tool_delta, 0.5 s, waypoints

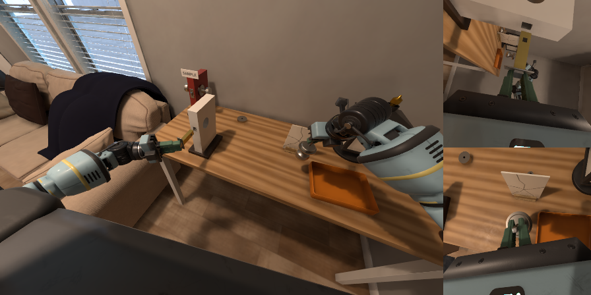R 339 375 406, 3 85 53, 100 0 -5, 8. L -170 407 409, 98 0 18, 0 -100 0, 17. Base. Camera 577, 0 71 70, 100 0 0

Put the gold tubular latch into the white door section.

R500500499500500500494 L509499510500500500483
